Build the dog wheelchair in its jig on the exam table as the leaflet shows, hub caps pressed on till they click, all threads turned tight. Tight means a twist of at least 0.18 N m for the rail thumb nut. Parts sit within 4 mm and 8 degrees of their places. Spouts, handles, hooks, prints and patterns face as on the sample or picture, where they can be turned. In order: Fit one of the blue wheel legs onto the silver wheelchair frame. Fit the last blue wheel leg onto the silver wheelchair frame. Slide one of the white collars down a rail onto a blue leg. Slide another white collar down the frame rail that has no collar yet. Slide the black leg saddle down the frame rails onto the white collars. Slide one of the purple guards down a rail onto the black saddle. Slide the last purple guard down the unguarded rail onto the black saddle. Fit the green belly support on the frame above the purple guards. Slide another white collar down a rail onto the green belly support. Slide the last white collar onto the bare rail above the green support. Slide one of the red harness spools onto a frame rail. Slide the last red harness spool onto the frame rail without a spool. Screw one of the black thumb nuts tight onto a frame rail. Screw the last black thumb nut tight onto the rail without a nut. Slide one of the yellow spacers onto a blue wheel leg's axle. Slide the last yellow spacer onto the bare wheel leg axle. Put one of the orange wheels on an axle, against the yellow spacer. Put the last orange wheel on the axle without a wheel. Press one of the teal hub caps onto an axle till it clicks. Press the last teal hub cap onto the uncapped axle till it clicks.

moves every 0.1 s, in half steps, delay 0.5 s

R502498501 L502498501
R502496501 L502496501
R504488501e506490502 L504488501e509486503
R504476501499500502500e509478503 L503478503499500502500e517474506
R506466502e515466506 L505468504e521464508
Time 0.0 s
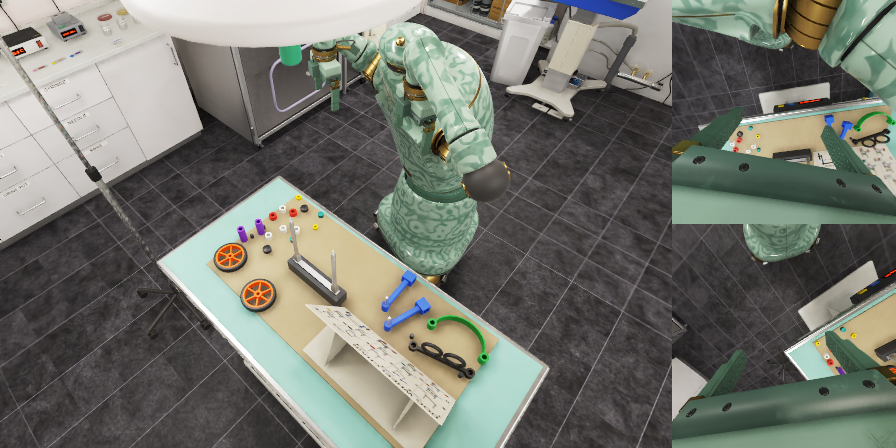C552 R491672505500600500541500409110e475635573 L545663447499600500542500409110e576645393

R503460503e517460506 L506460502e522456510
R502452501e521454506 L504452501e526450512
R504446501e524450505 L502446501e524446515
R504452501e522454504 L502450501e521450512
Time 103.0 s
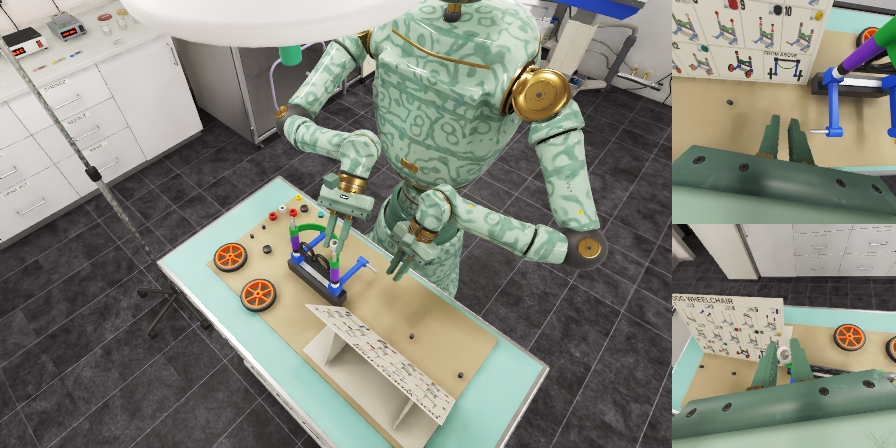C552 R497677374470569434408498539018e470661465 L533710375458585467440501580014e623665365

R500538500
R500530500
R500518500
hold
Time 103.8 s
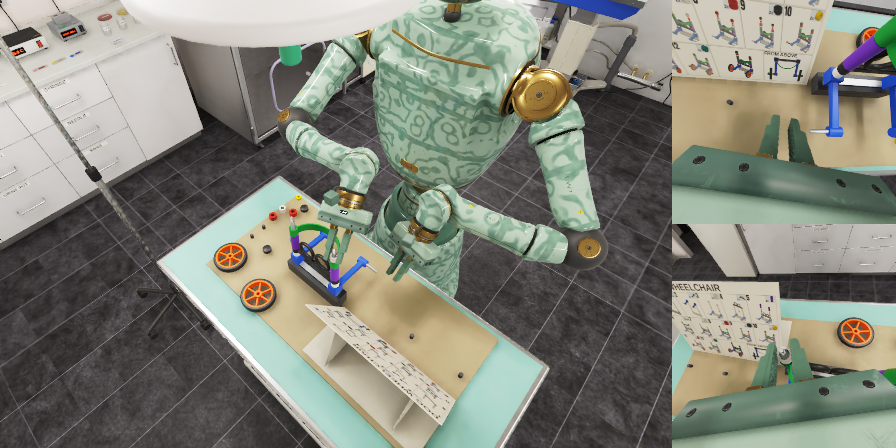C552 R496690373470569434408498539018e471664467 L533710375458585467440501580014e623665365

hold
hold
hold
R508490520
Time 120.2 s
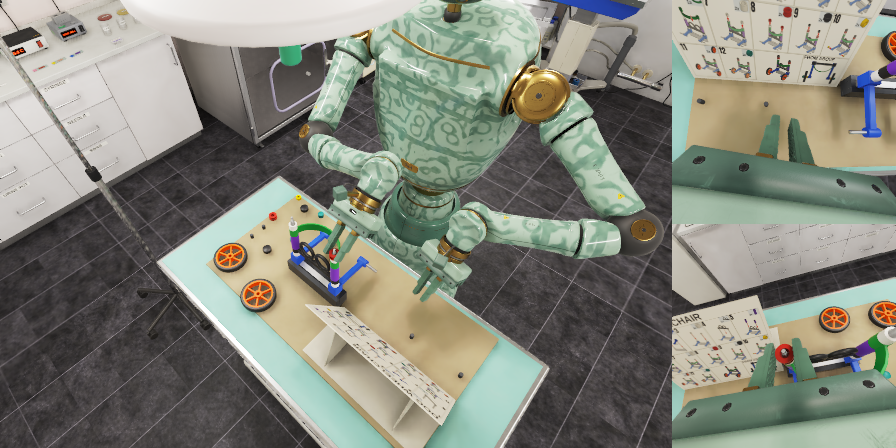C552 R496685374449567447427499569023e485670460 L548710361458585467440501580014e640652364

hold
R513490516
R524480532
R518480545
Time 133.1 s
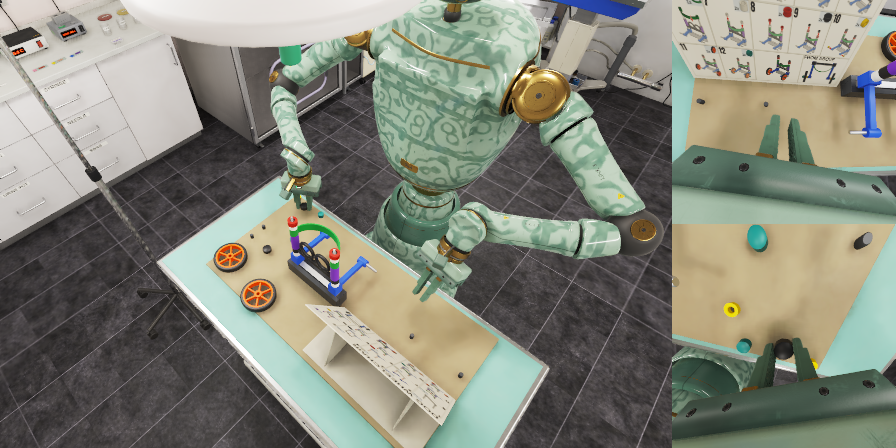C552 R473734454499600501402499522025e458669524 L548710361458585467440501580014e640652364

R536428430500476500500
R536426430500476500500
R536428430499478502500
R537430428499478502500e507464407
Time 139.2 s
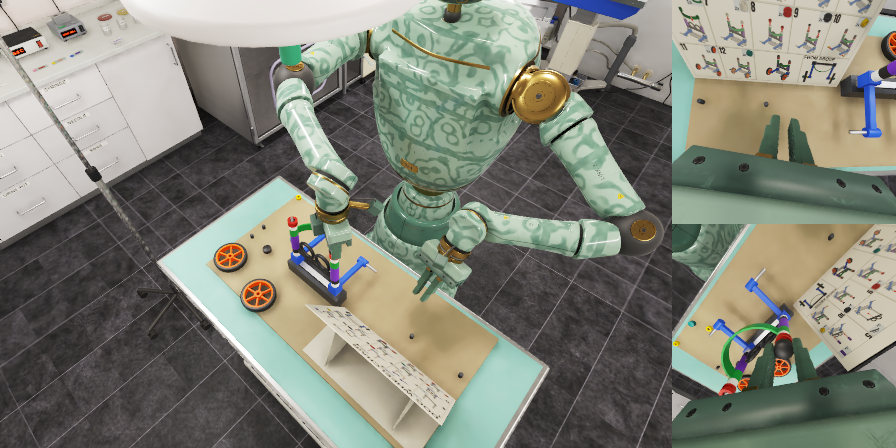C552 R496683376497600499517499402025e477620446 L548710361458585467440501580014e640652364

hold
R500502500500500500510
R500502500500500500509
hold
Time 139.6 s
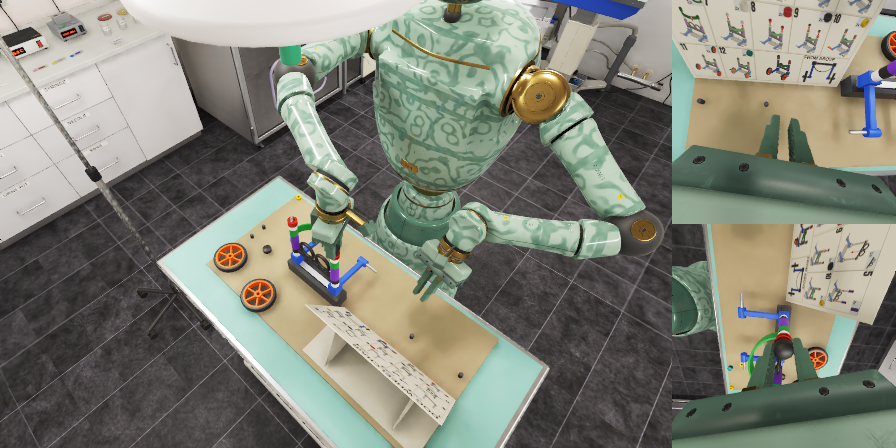C552 R496683376497600499459498409025e478616445 L548710361458585467440501580014e640652364

R501498503
hold
hold
hold
R500500500501456503500
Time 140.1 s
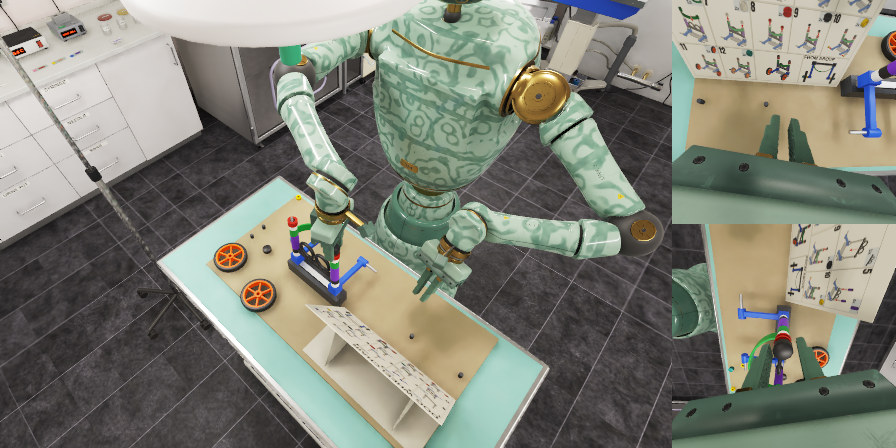C552 R496684376497600499458498409034e478616445 L548710361458585467440501580014e640652364

R502500501501412503500
R502498501502392501500
R500498500502392501500
R498500499501392503500
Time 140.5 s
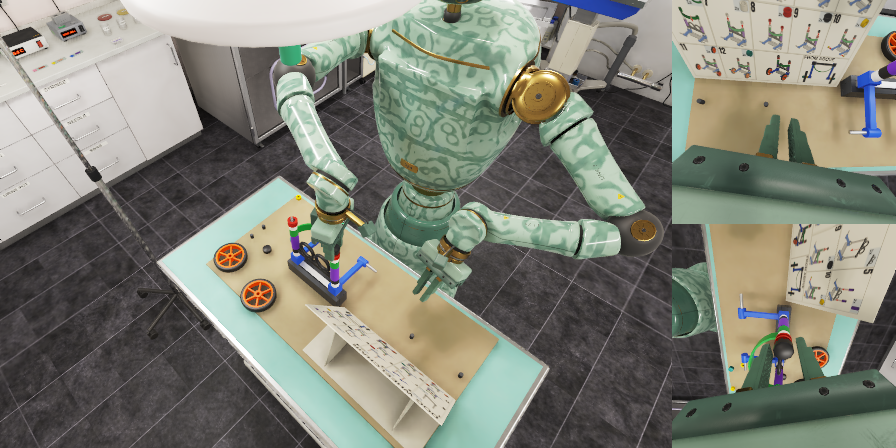C552 R496683377497600499458498409034e478616445 L548710361458585467440501580014e640652364

R500500500501392503500
R500500500503392503500
R500500500503392503500
R502500501502394501500
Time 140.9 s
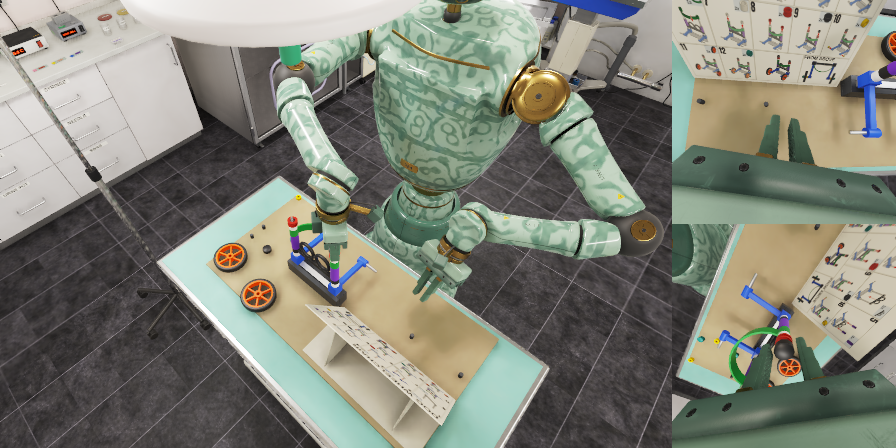C552 R496683376497600499518500402034e477619446 L548710361458585467440501580014e640652364

R502498501502394501500
R500500500501392503500
R502500501501392503500
R502500501501392503500
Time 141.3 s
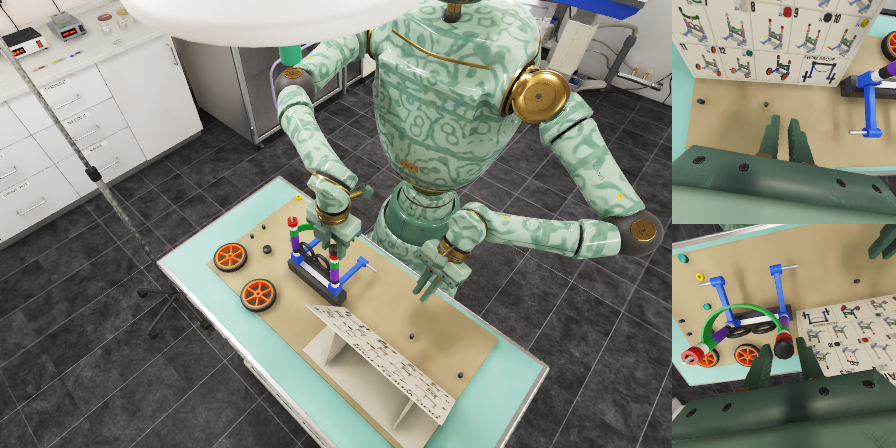C552 R496683376497600499583503445034e477625446 L548710361458585467440501580014e640652364

R502500501501392503500
R502498501501394503500
R502498501501392503500
R501500503501392503500
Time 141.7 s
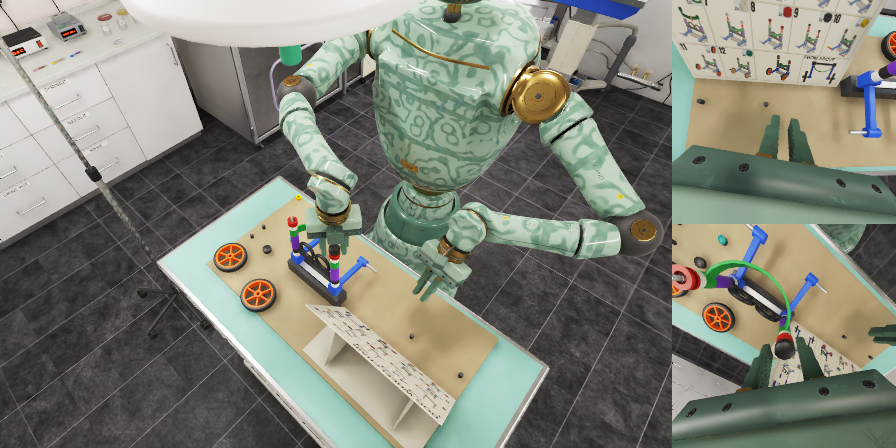C552 R497683376497600499598503520034e477629446 L548710361458585467440501580014e640652364

R501500503504392501500
R501500503503392503500
R502500501501394503500
R499500502502392501500
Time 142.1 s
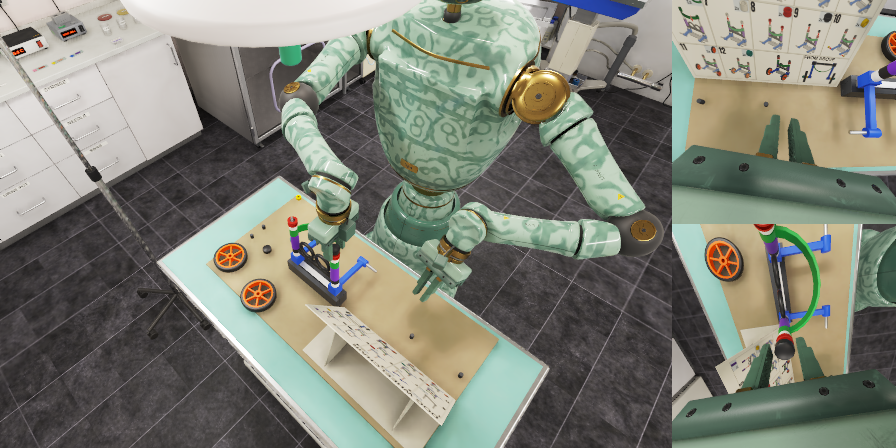C552 R497683376497600499555503584034e478633446 L548710361458585467440501580014e640652364

R499498502502392501500
R501498503501392503500
R502498501501392503500
R499500502502392501500
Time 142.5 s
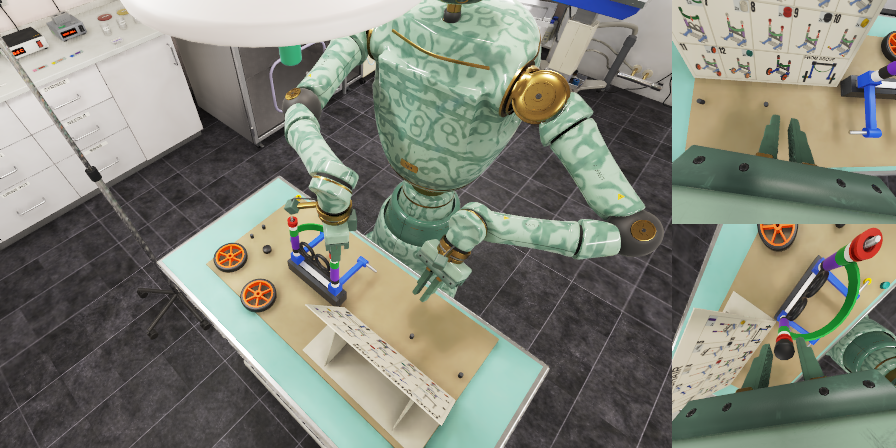C552 R497684376497600500478500598034e480637446 L548710361458585467440501580014e640652364

R499500502502392501500
R499500502501392503500
R500500500501392503500
R500498500502392501500
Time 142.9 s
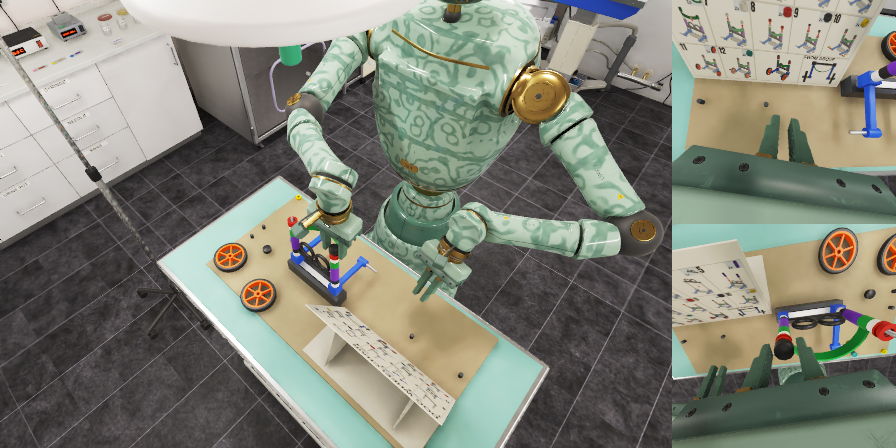C552 R497683376497600499415497553034e481640446 L548710361458585467440501580014e640652364

R500500500502400501500
R499500502500436500500
R499498502500476500500
hold
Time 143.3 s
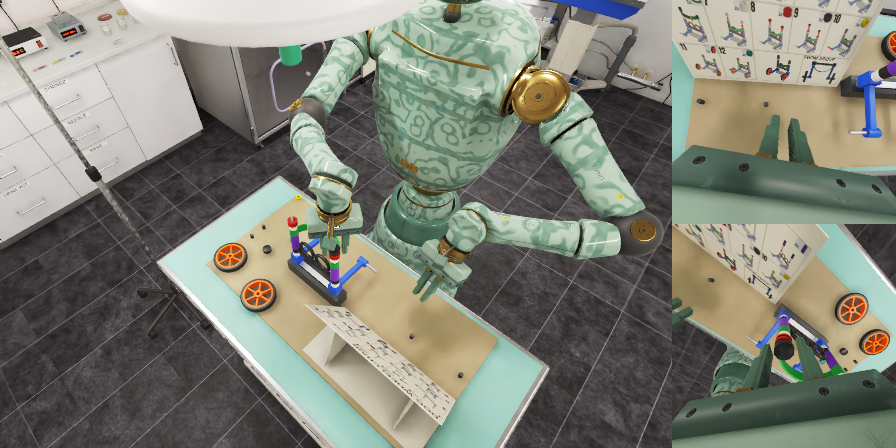C552 R497683376496600499403496476034e483643446 L548710361458585467440501580014e640652364

hold
R502500501500500500466
hold
hold
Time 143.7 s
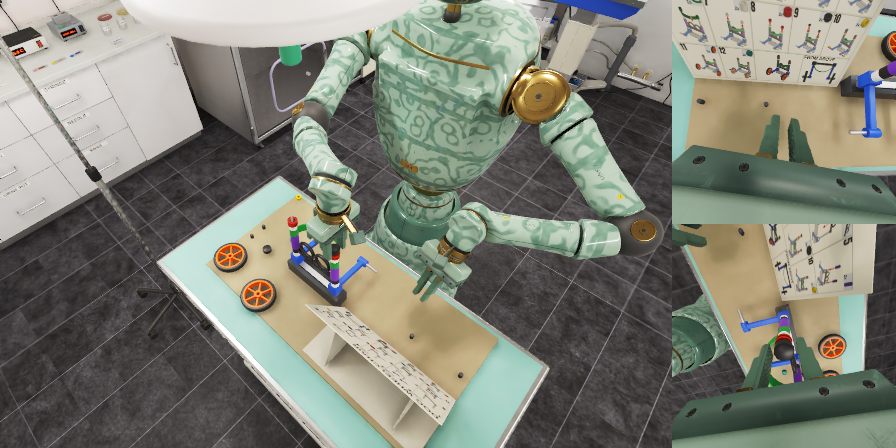C552 R497683376497600499432498427034e484645446 L548710361458585467440501580014e640652364

hold
hold
hold
R500500500500544500500
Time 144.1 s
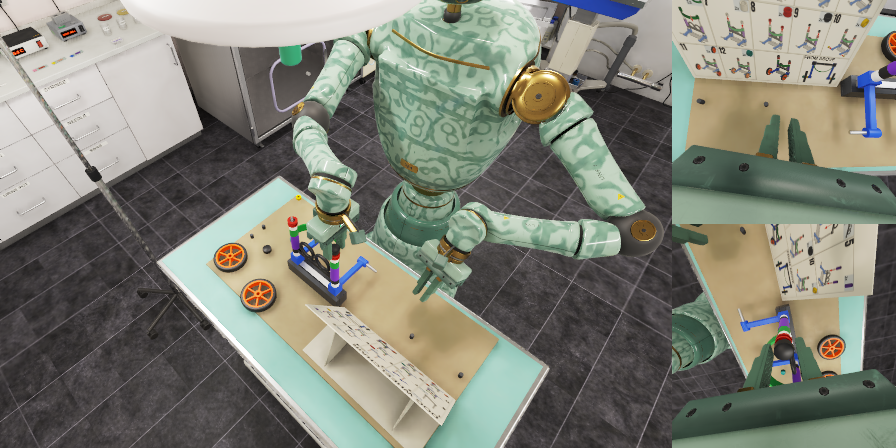C552 R497683376497600499432498426025e484645445 L548710361458585467440501580014e640652364

R502500501498588499500
R502500501498606499500
R502500501498606499500
R502500501498606499500
R502500501498606499500
R502500501498608499500
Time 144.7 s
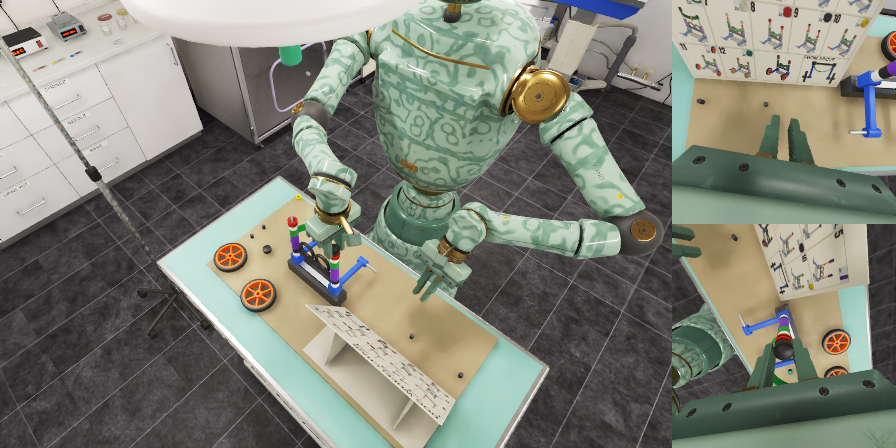C552 R497683376497600500418497443025e484645445 L548710361458585467440501580014e640652364

R500500500498608499500
R501500498498606499500
R501500498498606499500
R501500498498608499500
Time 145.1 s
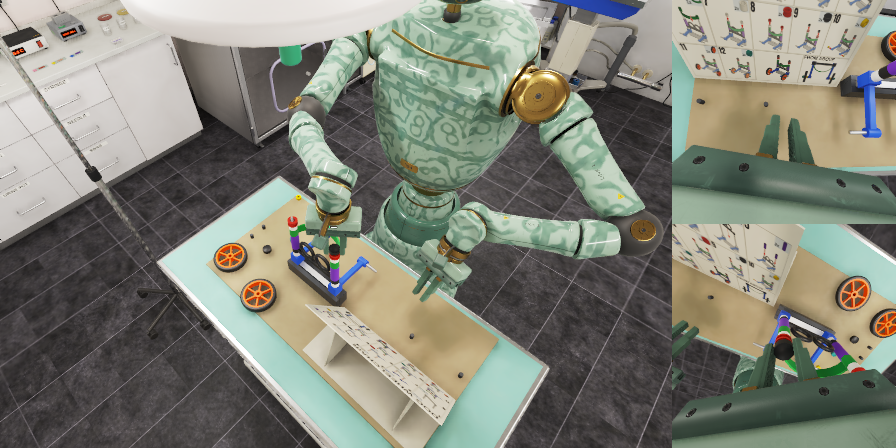C552 R497683376497600499402497517025e482642446 L548710361458585467440501580014e640652364

R501500498498606499500
R501500498498606499500
R500500500498608499500
R500500500498606499500
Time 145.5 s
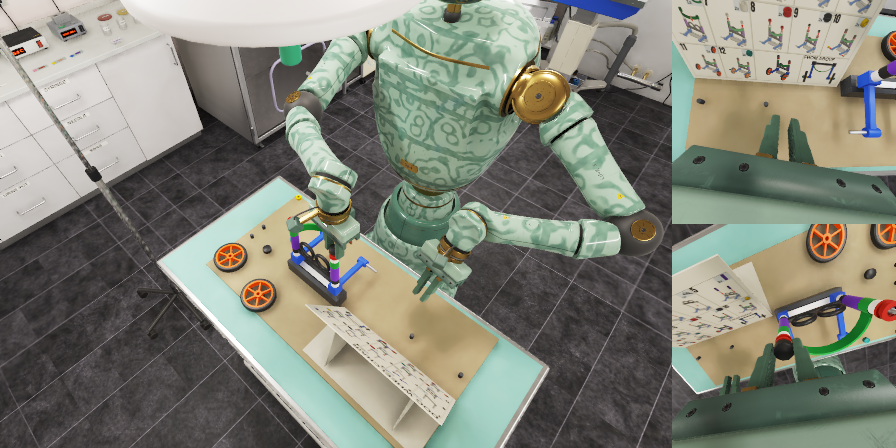C552 R497683376497600499443499582025e480639446 L548710361458585467440501580014e640652364

R501500498498608499500
R501500498498606499500
R500500500498606499500
R500500500498608499500
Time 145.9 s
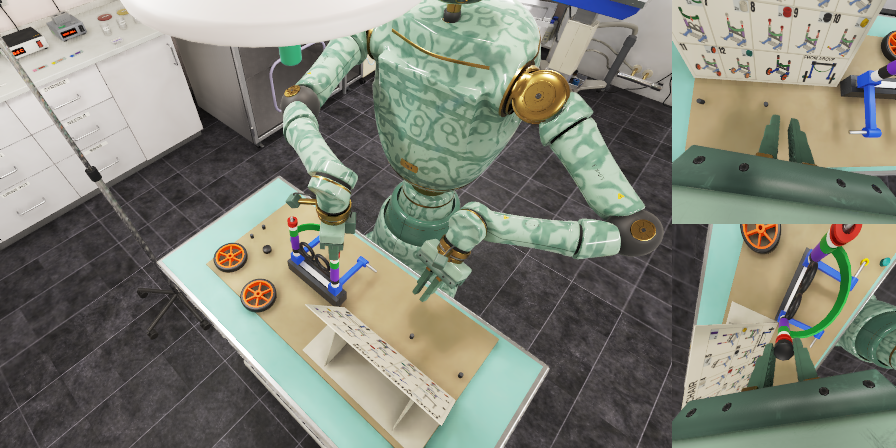C552 R497683376497600499517501598025e479635446 L548710361458585467440501580014e640652364

R500500500498608499500
R500500500498606499500
R500500500498608499500
R500500500498608499500
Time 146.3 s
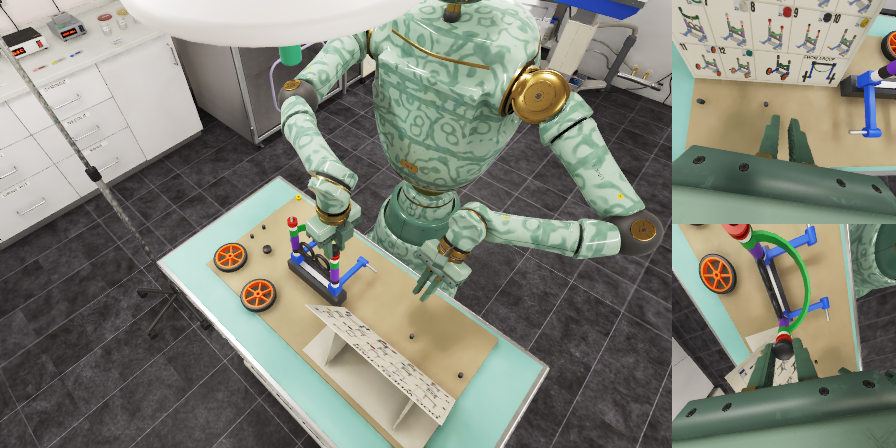C552 R497684376497600499582503557025e478632446 L548710361458585467440501580014e640652364

R500500500498606499500
R500500500498606499500
R500500500498608499500
R499500502498606499500
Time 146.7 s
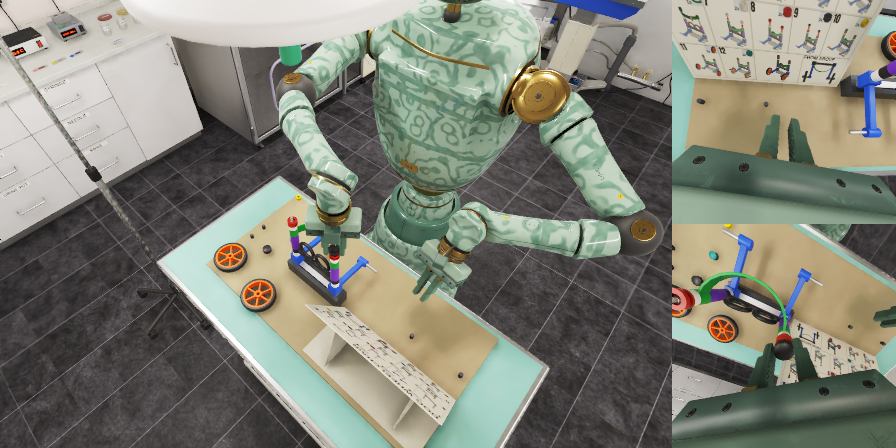C552 R497684376497600500598503482025e477628446 L548710361458585467440501580014e640652364

R499500502496608499500
R499500502496608499500
R500500500498600499500
R500500500498562499500
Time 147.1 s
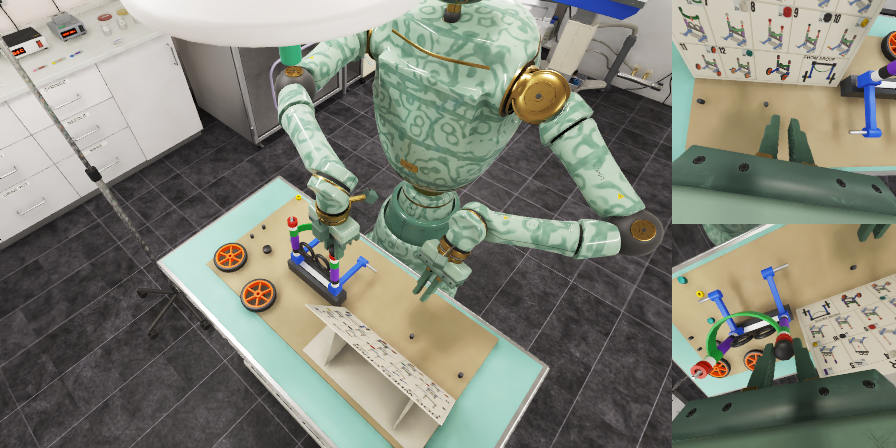C552 R497684376497600500557502418025e477624445 L548710361458585467440501580014e640652364

hold
R500500500499504502500
hold
hold
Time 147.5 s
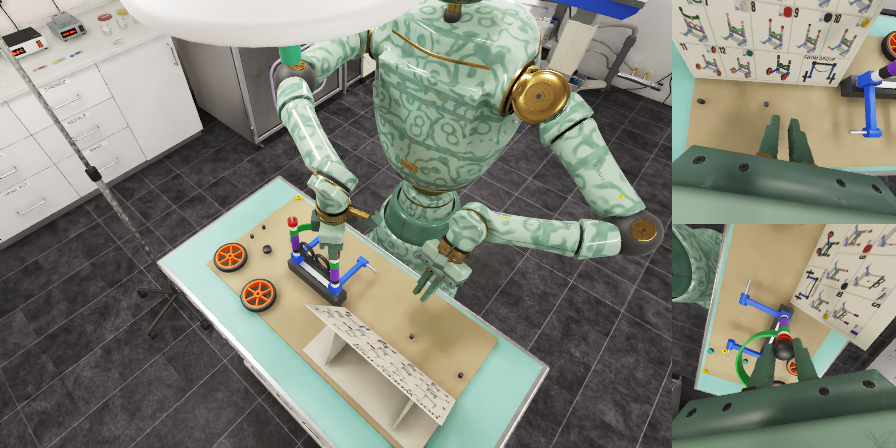C552 R497684376497600500482499402025e477619445 L548710361458585467440501580014e640652364

R500500500499500502510
R500500500499500502508
hold
hold
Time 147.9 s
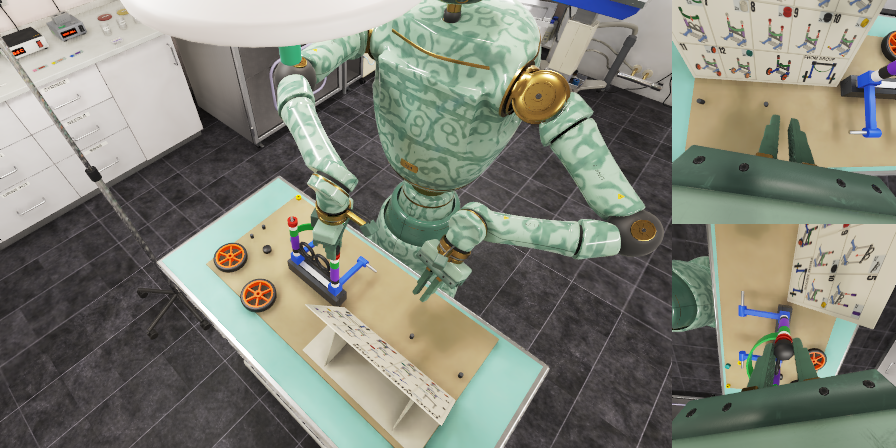C552 R497684377497600500464499407025e478617445 L548710361458585467440501580014e640652364

hold
hold
R500498500500456500500
R500498500502412501500
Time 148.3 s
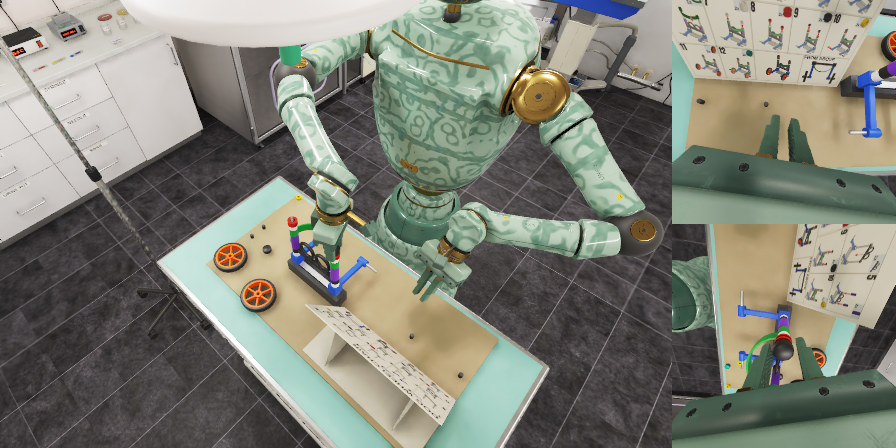C552 R496684376497600500464499407033e478617445 L548710361458585467440501580014e640652364

R499500502502392501500
R500500500502392501500
R500500500501392503500
R502500501501392503500
R502500501501392503500
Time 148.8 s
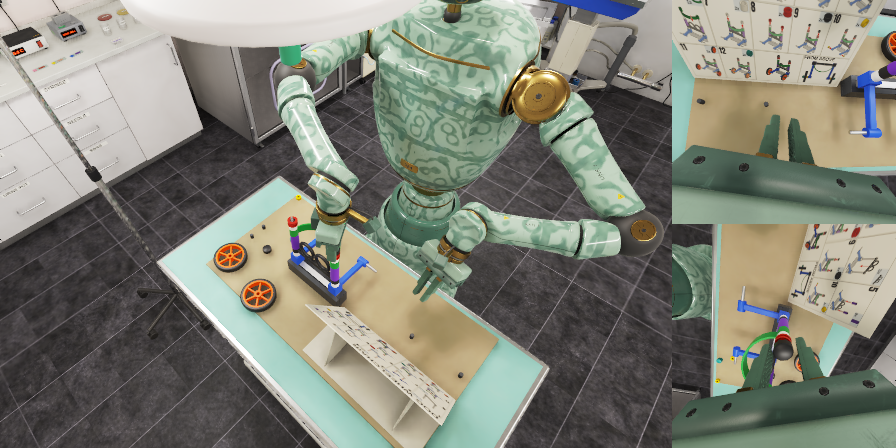C552 R496684376497600499484499401033e478618445 L548710361458585467440501580014e640652364

R500500500502394501500
R500498500504394501500
R502498501503392503500
R502500501501392503500
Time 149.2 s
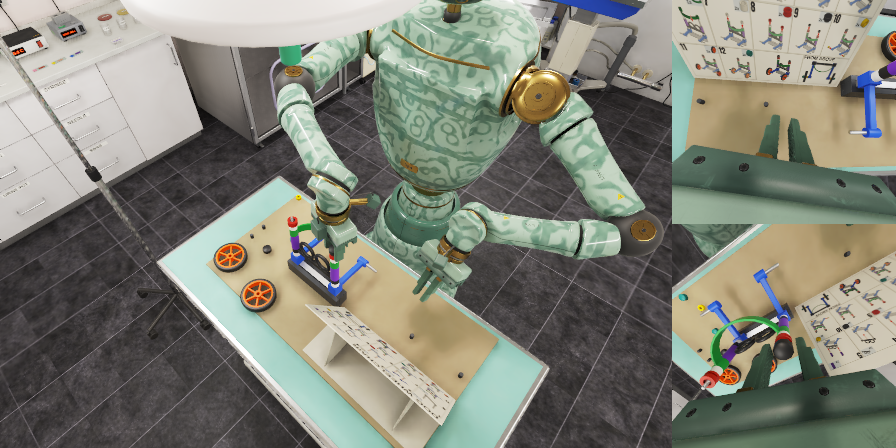C552 R496684376497600499560501420033e477623446 L548710361458585467440501580014e640652364

R502500501501392503500
R502500501502392501500
R502498501502394501500
R502500501501394503500
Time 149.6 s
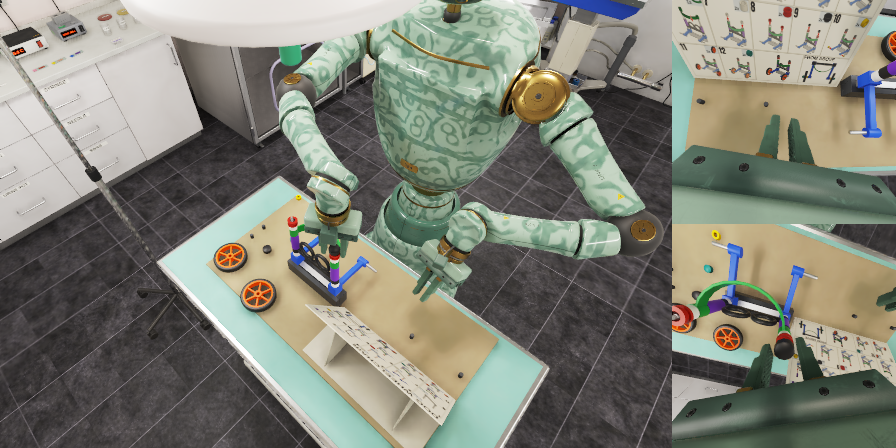C552 R497684376497600500599503487033e477628446 L548710361458585467440501580014e640652364

R501500503501394503500
R501500503501392503500
R499498502501392503500
R502498501502392501500
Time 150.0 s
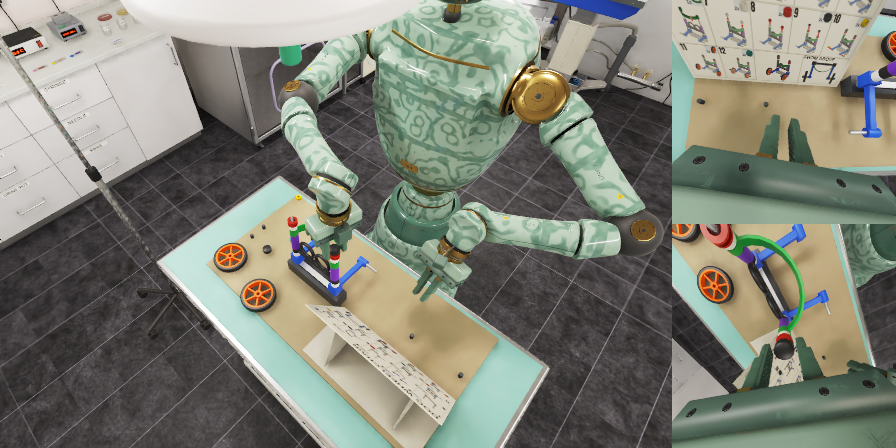C552 R497684376497600500579502562033e478632446 L548710361458585467440501580014e640652364

R502500501502392501500
R499500502501394503500
R499500502501394503500
R499498502501392503500
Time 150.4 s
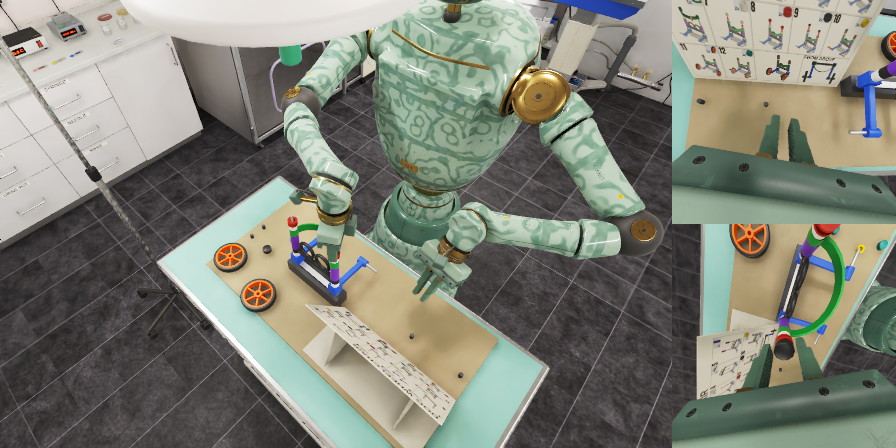C552 R497684376497600499512501599033e479636446 L548710361458585467440501580014e640652364

R501500503501392503500
R501500503502392501500
R500498500502392501500
R497500501501392503500
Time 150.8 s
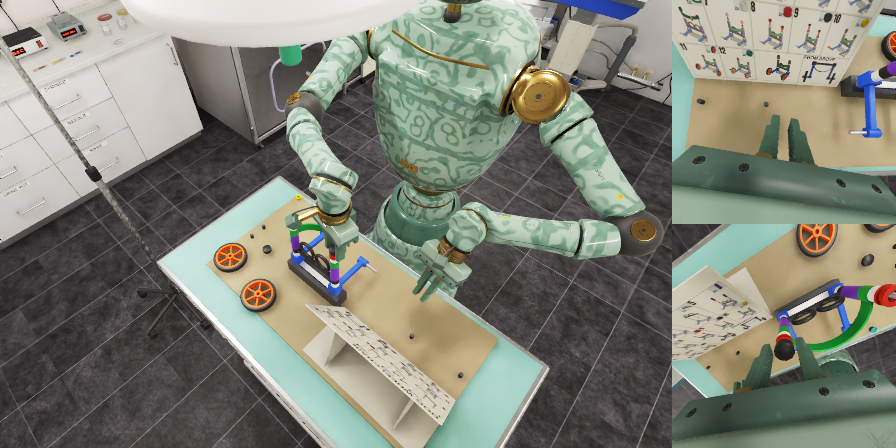C552 R497684376497600499438498578033e481639446 L548710361458585467440501580014e640652364

R499500502501392503500
R500500500502390501500
R500498500502400501500
R502498501502438501500
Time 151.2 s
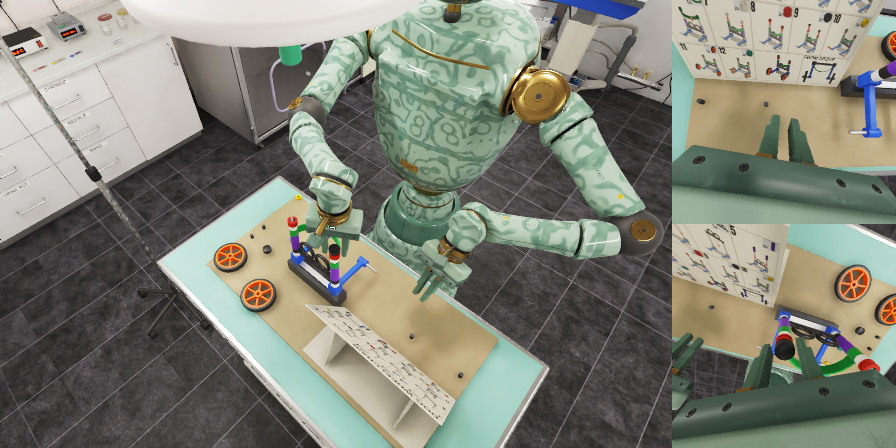C552 R497684376497600500401497510033e482642446 L548710361458585467440501580014e640652364

R499500502499476502500
hold
hold
R502498501500500500467
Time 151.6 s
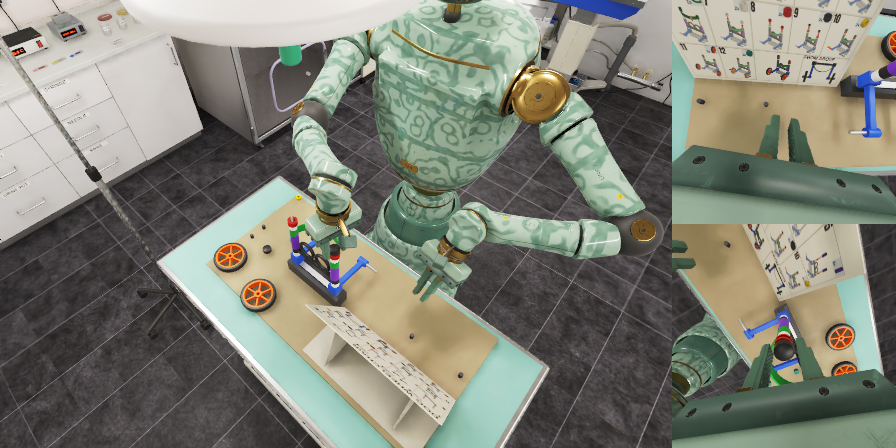C552 R497684376497600499423497436033e484645446 L548710361458585467440501580014e640652364

hold
hold
hold
hold
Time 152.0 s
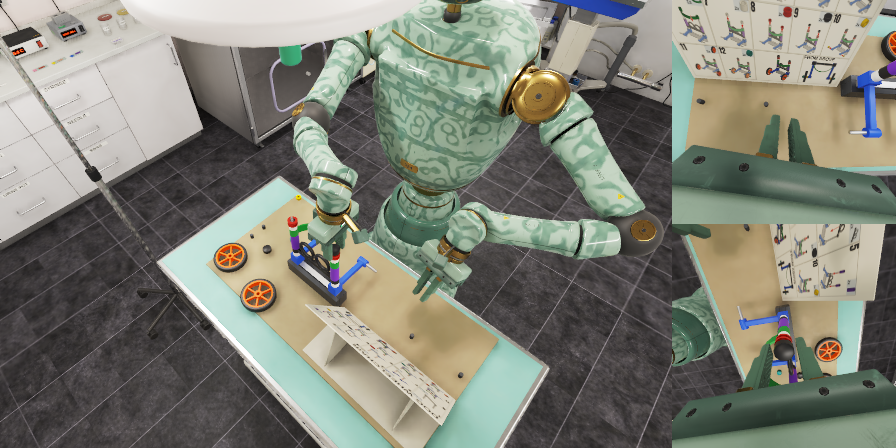C552 R497684376497600499437497423033e484646446 L548710361458585467440501580014e640652364

hold
R502498501501546498500
R502498501499590497500
R502498501499608497500
R502498501499608497500
R502498501498608499500
R502498501498608499500
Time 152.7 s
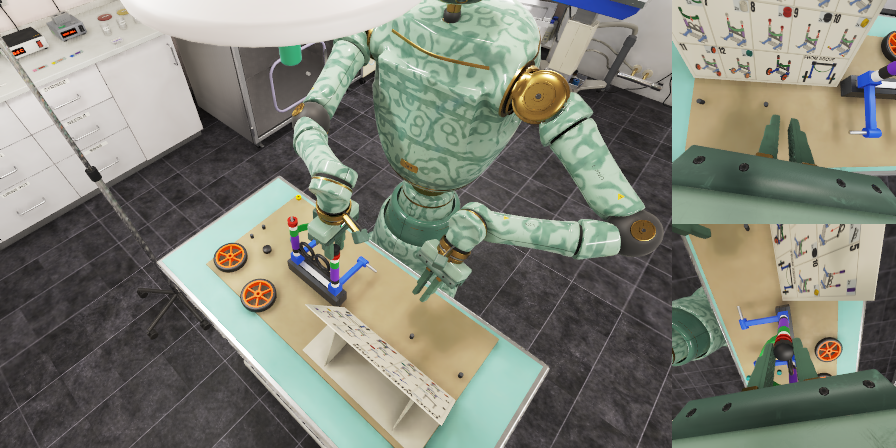C552 R497684376497600499437497423025e484646446 L548710361458585467440501580014e640652364

R503498499498608499500
R503498499498608499500
R503498499496608499500
R503498499496608499500
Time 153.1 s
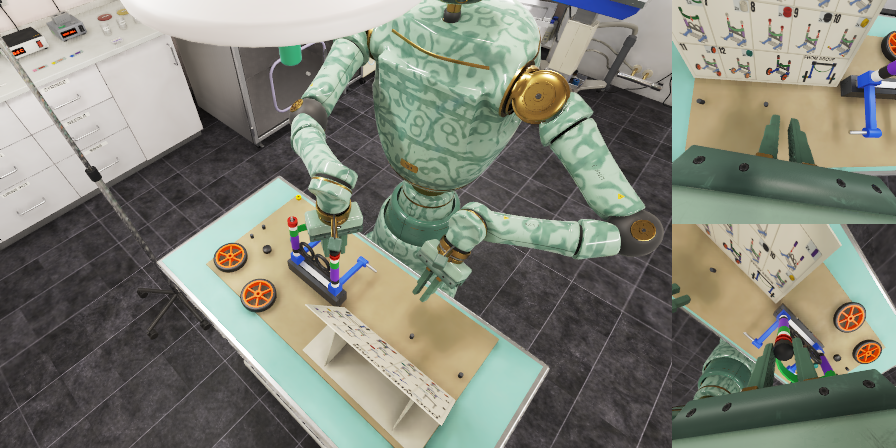C552 R497684376497600500401497484025e483643446 L548710361458585467440501580014e640652364

R501498498498608499500
R501498498498610499500
R501498498498608499500
R501498498498608499500
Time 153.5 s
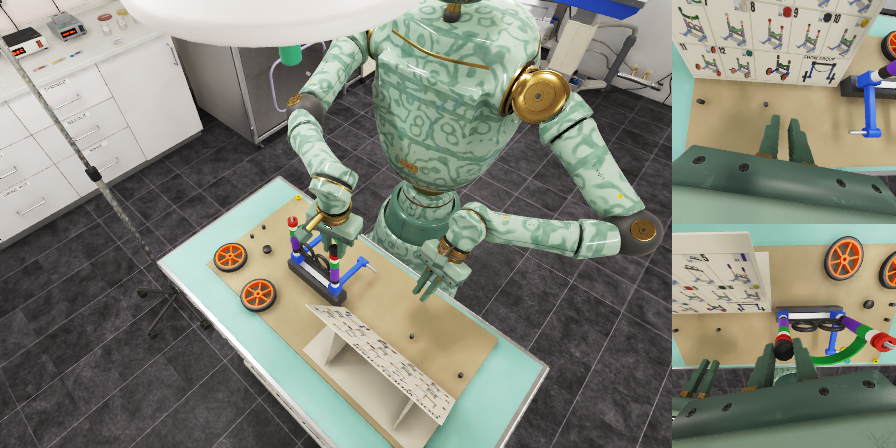C552 R497684376497600500420498559025e481640446 L548710361458585467440501580014e640652364

R501498498497608501500
R500498500497608501500
R500498500496610499500
R498498499498610499500
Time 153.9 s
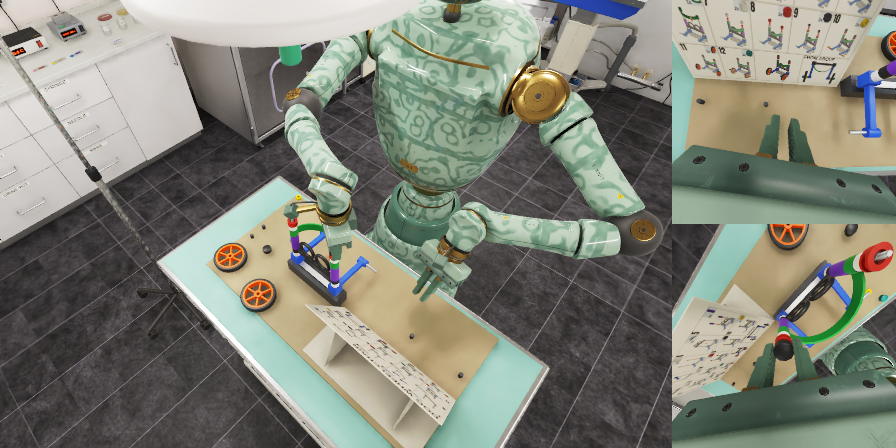C552 R497684376497600500486500599025e480637446 L548710361458585467440501580014e640652364

R501498498498608499500
R500498500497608501500
R500498500497608501500
R500498500498610499500
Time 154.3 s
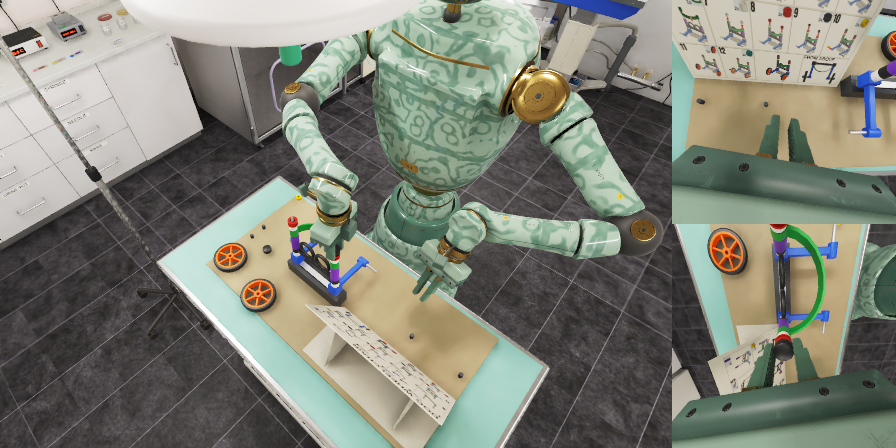C552 R497684376497600500561502579025e479633446 L548710361458585467440501580014e640652364

R500498500498610499500
R500498500498608499500
R500498500498608499500
R500498500498608499500
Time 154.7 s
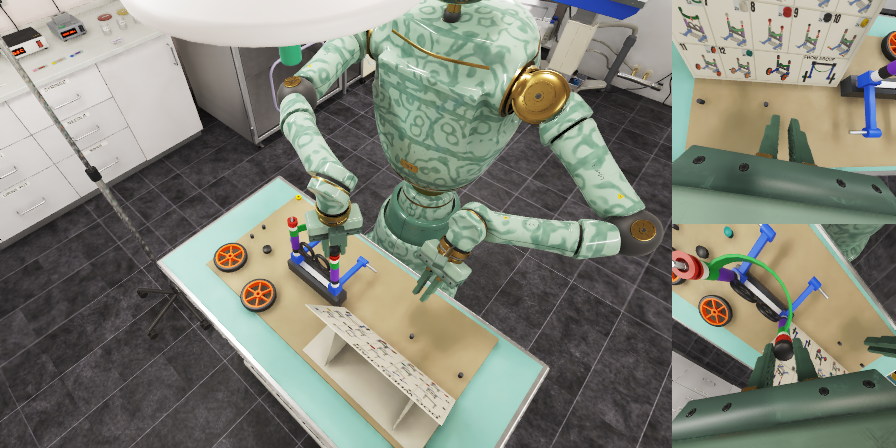C552 R497684376497600500599503511025e477629446 L548710361458585467440501580014e640652364

R501498503498610499500
R501498503498610499500
R502498501498610499500
R502498501498600499500
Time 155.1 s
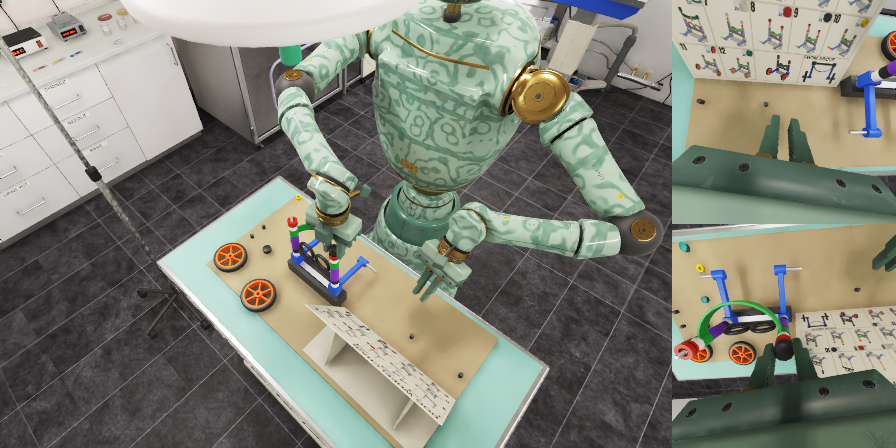C552 R497684376498600499577501436025e477625446 L548710361458585467440501580014e640652364

R502498501498564499500
R502498501500524500500
hold
hold
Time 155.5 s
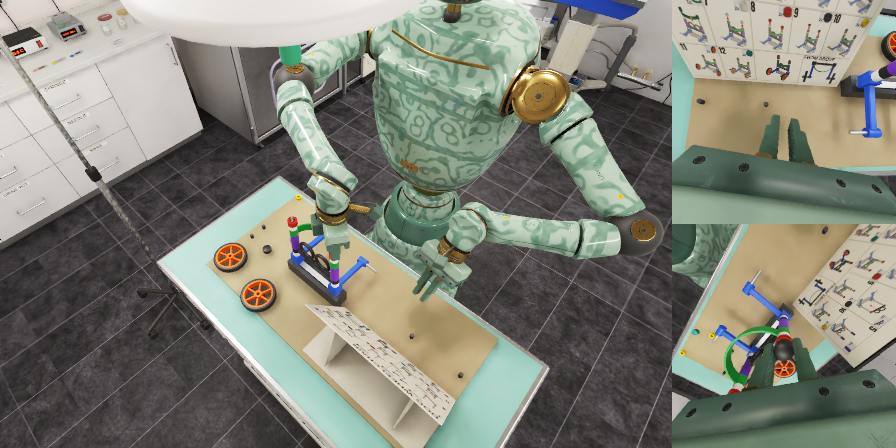C552 R497684376497600499508499400025e477620446 L548710361458585467440501580014e640652364

R500498500500500500510
R500498500500500500508
hold
hold
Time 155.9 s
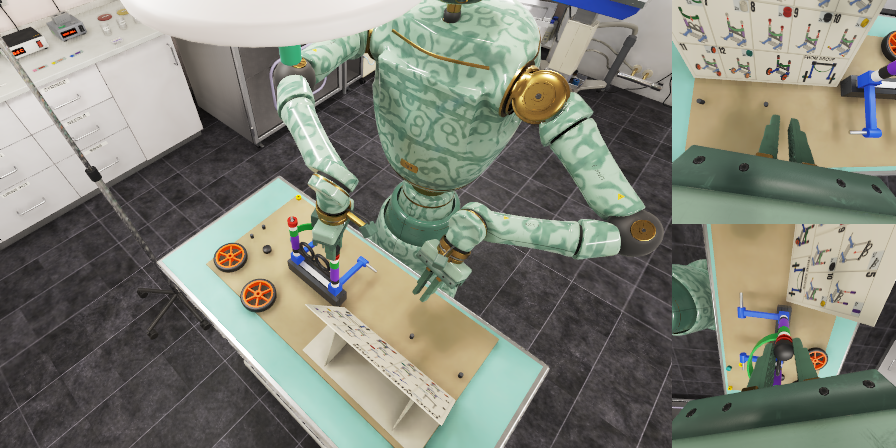C552 R496684376497600499461498408025e478618445 L548710361458585467440501580014e640652364

hold
hold
R502500501502456501500
R502500501502412501500
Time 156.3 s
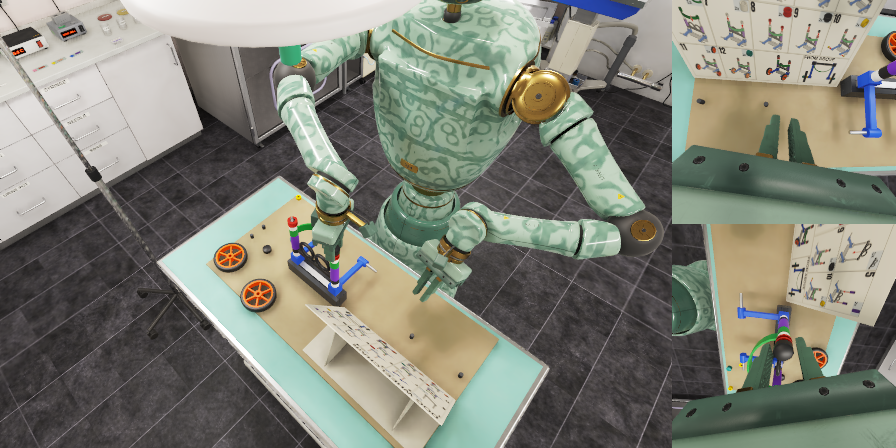C552 R497684376497600499461498408033e478618445 L548710361458585467440501580014e640652364

R500500500501392503500
R498498499501392503500
R500500500501392503500
R502500501502398501500
R500498500502436501500
hold
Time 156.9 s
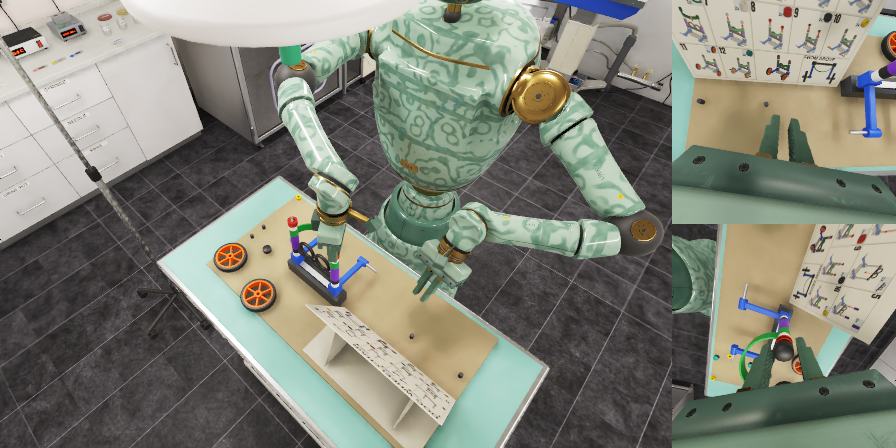C552 R497684376497600500491499400033e478620445 L548710361458585467440501580014e640652364

hold
R501500503500500500500
hold
hold
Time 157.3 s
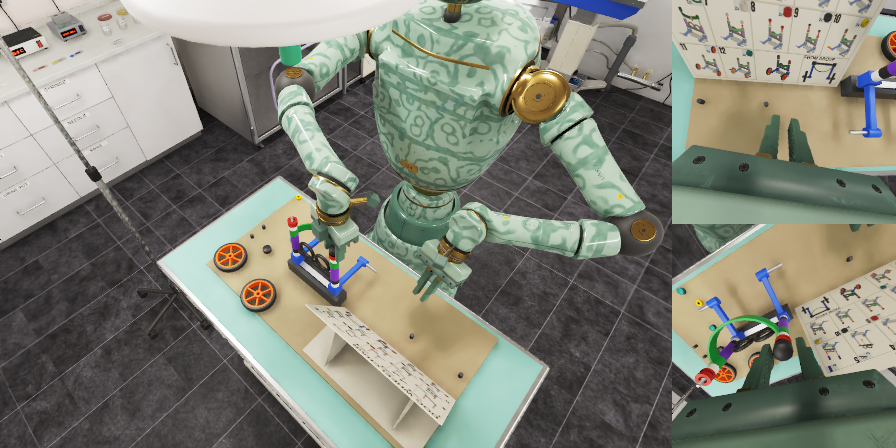C552 R497684376497600499564501423033e477625446 L548710361458585467440501580014e640652364

R500498500500500500492
hold
R502498501500500500492
hold
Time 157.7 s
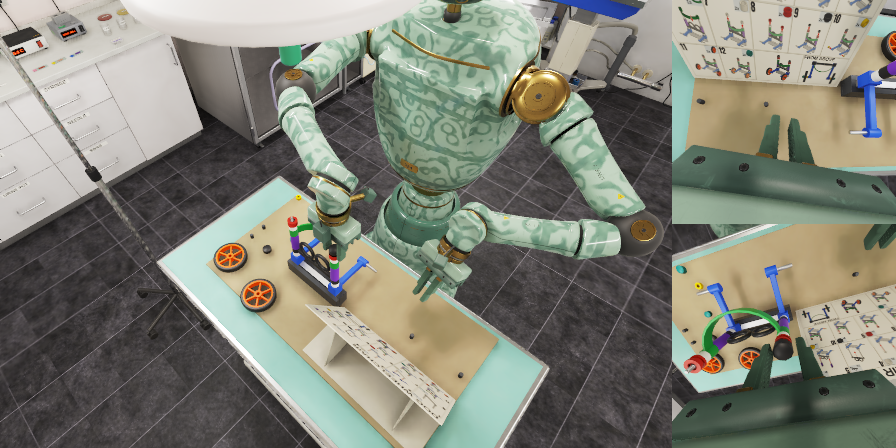C552 R497684376497600500571502430033e477625445 L548710361458585467440501580014e640652364

R502498501500500500492
hold
hold
R502498501498538499500
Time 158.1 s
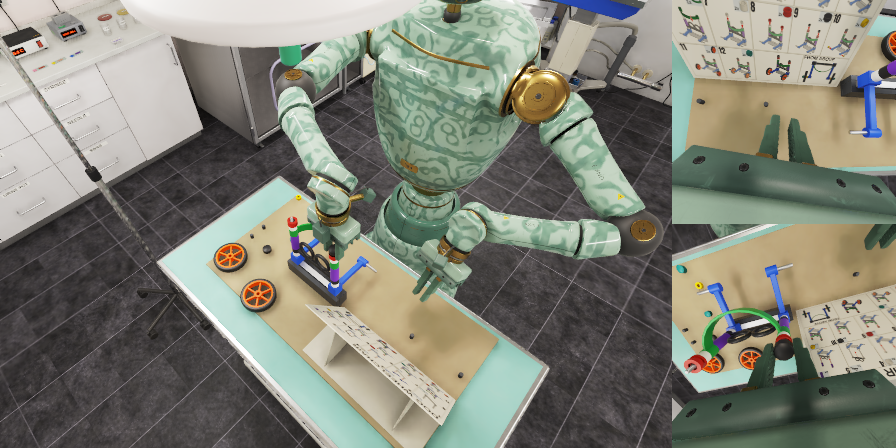C552 R496684376497600500571502430025e477625446 L548710361458585467440501580014e640652364

R502498501498574499500
R502498501498590499500
R502498501498592499500
R502498501498592499500
R502498501498586499500
R502498501498556499500
